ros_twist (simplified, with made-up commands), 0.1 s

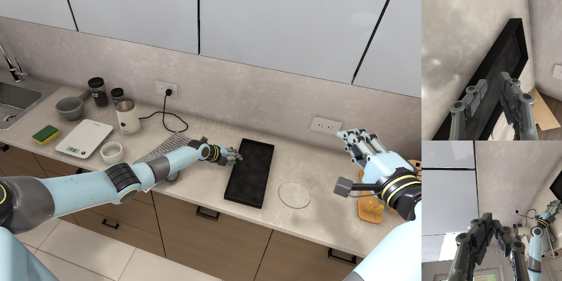R 729 99 524, 25 96 -13, 2 -14 -99, 0. L 720 485 45, 76 5 -64, 64 5 77, 24. Camera 274 -155 933, 32 63 -71, 90 -43 2

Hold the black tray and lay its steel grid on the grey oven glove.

right_twist: {linear: {x: 0.000, y: 0.000, z: 0.000}, angular: {x: 0.00, y: 0.00, z: 0.00}}
right_gripper: {position: 0.000}
left_twist: {linear: {x: 0.000, y: 0.002, z: 0.051}, angular: {x: 0.00, y: 0.00, z: 0.00}}
left_gripper: {position: 0.023}
